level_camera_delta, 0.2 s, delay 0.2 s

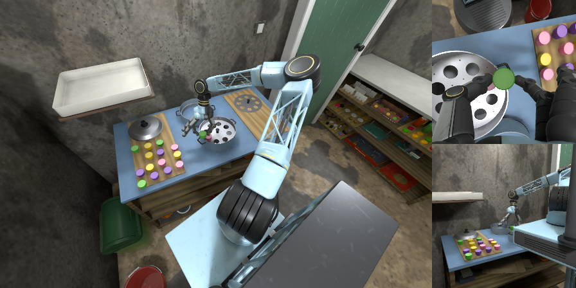R -81 775 677, -8 94 -34, -98 -13 -12, 42, tips 0 -35 176, 30 111 168, 0 31 178, -30 115 166. Camera 924, 0 80 60, 100 0 0

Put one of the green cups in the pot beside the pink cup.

R577517498499473499485t500503500i500501499m500496499r500502498
